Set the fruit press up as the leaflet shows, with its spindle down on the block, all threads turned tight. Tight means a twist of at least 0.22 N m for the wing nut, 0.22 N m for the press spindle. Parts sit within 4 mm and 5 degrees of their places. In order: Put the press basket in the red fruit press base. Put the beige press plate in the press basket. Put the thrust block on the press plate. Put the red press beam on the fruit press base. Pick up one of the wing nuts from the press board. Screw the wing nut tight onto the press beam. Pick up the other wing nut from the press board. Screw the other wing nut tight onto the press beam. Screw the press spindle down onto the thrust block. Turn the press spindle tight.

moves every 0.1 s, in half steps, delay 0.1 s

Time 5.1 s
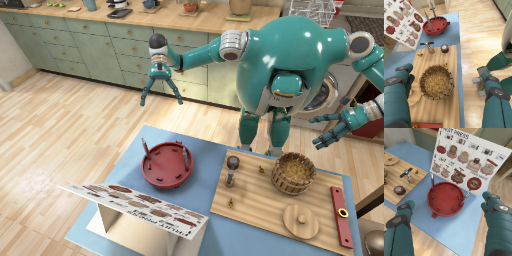C547 R465628408504565424403484482126t500425646i512574647m488574647e477642503 L604637371426567509532523592127t500575645i512426647m488426647e706635393

hold
B500499499
B500496497
B500492494
B500488491
B499483488
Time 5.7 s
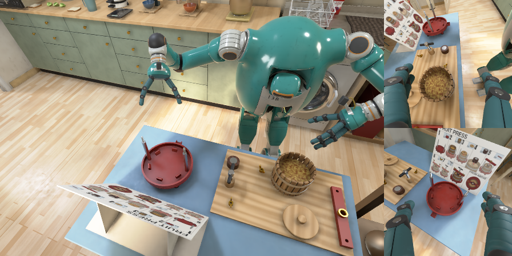C547 R462628410503565424403484483126t500425646i512574647m488574647e475642505 L600637371426567510534523591127t500575645i512426647m488426647e702635392

B499480485
B499477482
B499474480
B499470478
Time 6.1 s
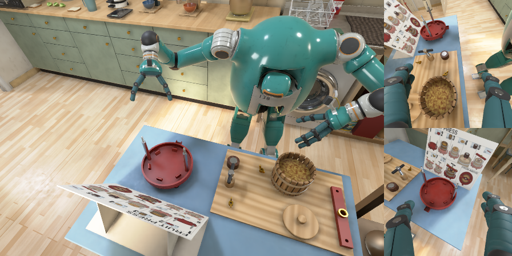C547 R452628417500565424402484487126t500425646i512574647m488574647e470642511 L589637373427567513537523590127t500575645i512426647m488426647e692635389

B499468476
B498466475
B498465474
B498464473
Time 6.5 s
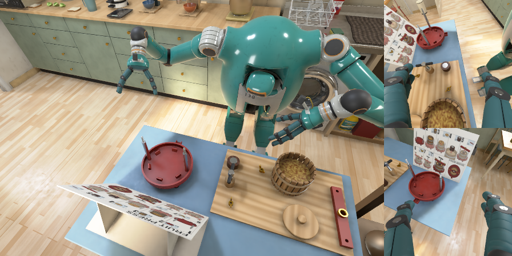C547 R435628429494565424401484494126t500425646i512574647m488574647e459642522 L568637376428567519544523587127t500575645i512426647m488426647e673635385

B498463472
B498462471
B498462471
B498463472
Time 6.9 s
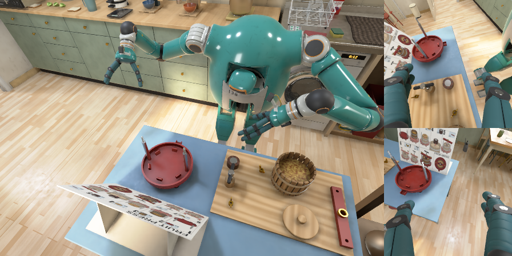C547 R415628449487565425401484503126t500425646i512574647m488574647e446642540 L542637382430567526552523582127t500575645i512426647m488426647e643635381

B498464473
B498465474
B499467475
B499469477
